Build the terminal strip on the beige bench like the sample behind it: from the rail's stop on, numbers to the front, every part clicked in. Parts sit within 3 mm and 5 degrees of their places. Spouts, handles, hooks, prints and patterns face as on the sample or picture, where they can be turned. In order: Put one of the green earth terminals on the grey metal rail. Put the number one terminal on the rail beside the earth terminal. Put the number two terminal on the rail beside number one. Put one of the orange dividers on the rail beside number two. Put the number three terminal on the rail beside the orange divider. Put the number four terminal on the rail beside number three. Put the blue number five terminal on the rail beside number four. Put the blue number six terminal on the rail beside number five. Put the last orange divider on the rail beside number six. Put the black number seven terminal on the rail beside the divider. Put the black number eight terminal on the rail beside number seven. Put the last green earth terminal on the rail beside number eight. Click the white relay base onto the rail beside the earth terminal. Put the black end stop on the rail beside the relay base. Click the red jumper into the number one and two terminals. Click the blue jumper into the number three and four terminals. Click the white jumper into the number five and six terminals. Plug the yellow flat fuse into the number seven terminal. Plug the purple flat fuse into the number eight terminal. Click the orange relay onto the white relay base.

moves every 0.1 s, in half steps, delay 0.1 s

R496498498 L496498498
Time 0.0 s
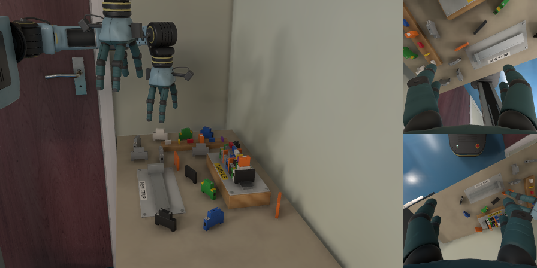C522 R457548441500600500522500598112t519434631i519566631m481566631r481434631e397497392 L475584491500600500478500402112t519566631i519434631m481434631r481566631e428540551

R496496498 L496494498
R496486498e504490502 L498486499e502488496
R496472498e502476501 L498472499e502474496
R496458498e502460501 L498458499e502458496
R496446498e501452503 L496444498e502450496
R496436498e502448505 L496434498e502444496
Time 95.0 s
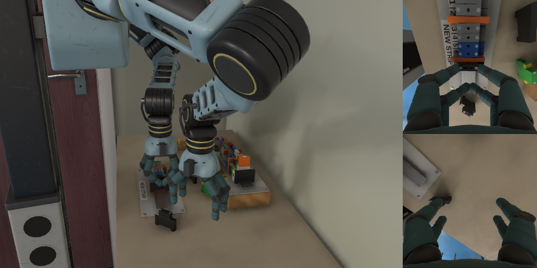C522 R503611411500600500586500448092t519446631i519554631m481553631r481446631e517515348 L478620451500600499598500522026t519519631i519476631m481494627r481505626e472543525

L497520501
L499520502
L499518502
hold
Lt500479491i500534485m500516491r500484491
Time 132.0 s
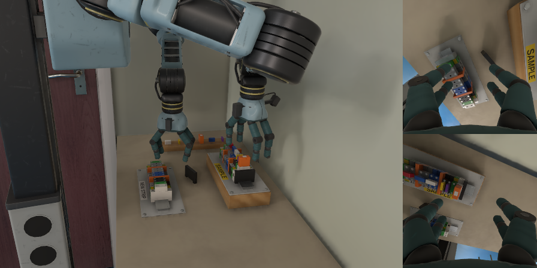C522 R533593450500600500554500416092t518446631i519554631m481554631r481446631e530519376 L484613480501600500597499475066t518541631i519459631m481459631r481542631e471525545

R399500561 L537498634502584501500e453438561
R381500572 L537498634500584500500e443454556
R371508578 L535500633500584500500e435472549
R371522578 L532500631500584500500e429486543
R382552571 L530502630502582501500e436490534
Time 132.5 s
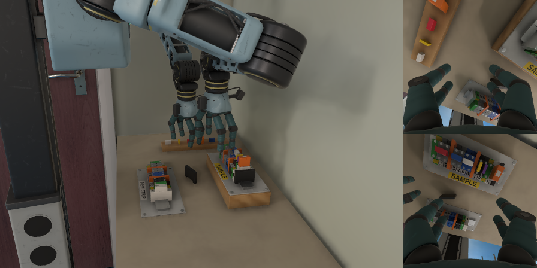C522 R510594465500600500554500416092t518446631i519554631m481554631r481446631e530524390 L493613510500600499564499423066t518541631i519459631m481459631r481542631e459512559

R402582559 L529504627502576501500e453486525
R433600536 L525510614503560499500
R462600520 L522516594501542498500
R484584505 L514526562501522498500
R496566500 L508532532
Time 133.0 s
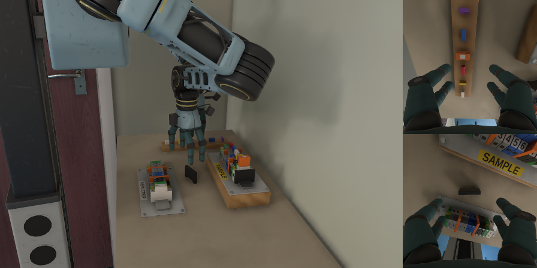C522 R493612476500600499554499416092t518446631i519554631m481554631r481446631e522535407 L499615535500600499523499403066t518541631i519459631m481459631r481542631e449510565

R500540496 L501524510502504501500
L499512502
hold
hold
hold
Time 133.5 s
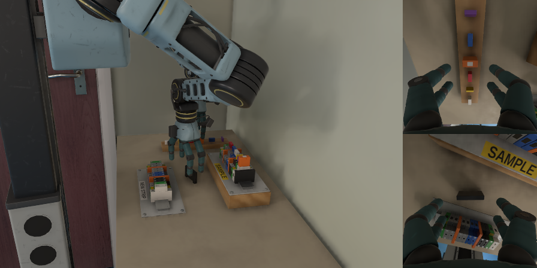C522 R493619476500600500554500416092t518446631i519554631m481554631r481446631e519539408 L499619538499600500520500402066t518541631i519459631m481459631r481542631e450512564

hold
hold
R500500496 L500498496
R501500494
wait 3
R498518499t500505500i500495500m500496500r500505500
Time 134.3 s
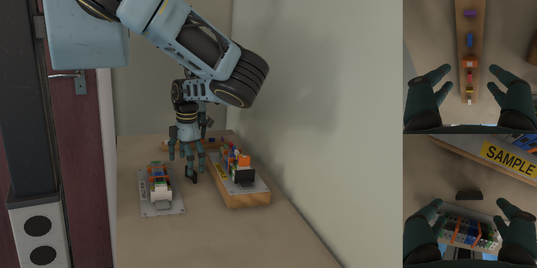C522 R493619475500600500554500416092t518446631i519554631m481554631r481446631e520539408 L499619537499600500520500402066t518541631i519459631m481459631r481542631e450512564

R498538499t500512500i500488500m500489500r500512500
R497546496t500512500i500488500m500489500r500512500
R499540497500500500500t500512500i500488500m500489500r500512500
R497526496t500512500i500488500m500489500r500512500
R499516497t500512500i500488500m500489500r500512500
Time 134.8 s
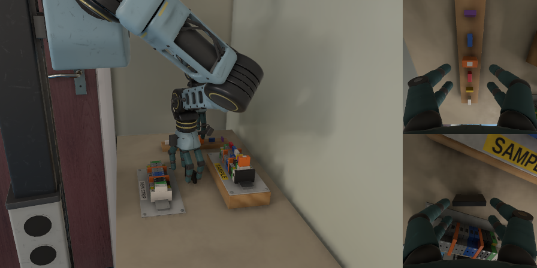C522 R493626475500600500554500416066t518459631i519542631m481542631r481459631e517541409 L499619538499600500520500402066t518541631i519459631m481459631r481542631e450512564

R499506497t500512500i500488500m500489500r500512500
Rt500505500i500496500m500488500r500512500
Rt500501500i500499500r500507500
Rt500509498i500485497m500489497r500511497
Rt500518495i500470492m500478492r500522492
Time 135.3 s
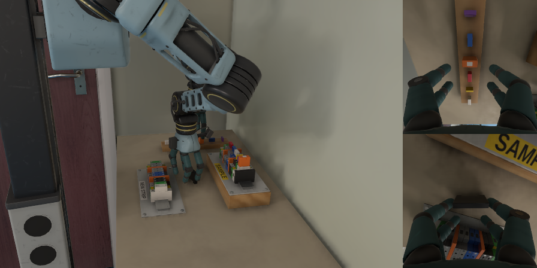C522 R493628475500600500554500416054t518467631i519537631m481528632r481474631e517542409 L499619538499600500520500402066t518541631i519459631m481459631r481542631e450512564

R499498497t500525492i500461486m500470487r500530487
R499484497m500476490r500524490
R499464497t500527492i500458485m500484493r500516493
R499438497m500491496r500509496
R497416496500498500500
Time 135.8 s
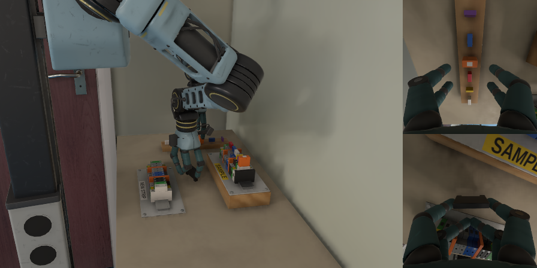C522 R493625475500600500554500416050t518469630i519535631m481506624r481495624e518541409 L499619538499600500520500402066t518541631i519459631m481459631r481542631e450512564

R494394486500488500500
R489386469500474500500
R480402444500448500500
R470430420497424501500
R464460403497408501500
